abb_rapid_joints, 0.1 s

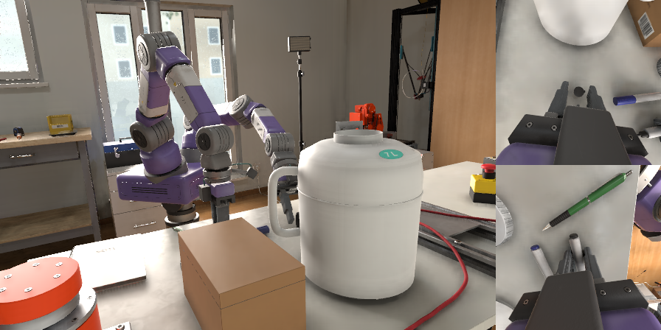R joints 19 27 -17 108 -16 35 114, 376 -413 801, 0 -1 -100, -71 71 0, 24. L joints -28 87 26 45 -42 25 -5, 565 -352 819, 36 -61 -71, -86 -51 0, 38. Torso joints 137. Camera 711 -1111 1134, -33 92 -22, 94 33 -5
T_ROB_R: MoveAbsJ [18.8,27.2,-17.3,108.4,-16.2,35.4,114.1], vmax, fine, tool0;
T_ROB_R: g_MoveTo 24.5;
T_ROB_L: MoveAbsJ [-28.3,87.1,25.7,44.7,-42.3,24.6,-5.0], vmax, fine, tool0;
T_ROB_L: g_MoveTo 38.1;
Set_torso [136.9];

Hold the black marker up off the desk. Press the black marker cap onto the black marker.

T_ROB_R: g_MoveTo 7.0;
T_ROB_L: MoveAbsJ [-28.3,87.1,25.7,44.8,-42.3,24.6,-5.0], vmax, fine, tool0;
T_ROB_L: g_MoveTo 7.3;
